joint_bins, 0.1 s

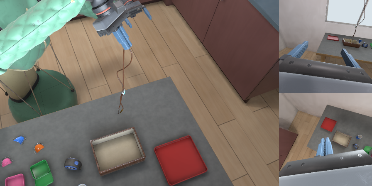R joints 137 43 -100 90 92 -93 -122, 804 -277 564, 59 -14 -79, -24 -97 -1, 3. L joints 31 39 -8 131 -118 54 -2, 720 208 236, 73 -68 -7, -68 -72 -12, 110. Torso joints 453. Camera 977 -817 1164, -11 53 -84, 95 30 7

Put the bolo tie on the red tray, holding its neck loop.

125 125 127 119 126 131 121 12 128 128 128 128 128 128 128 255 128
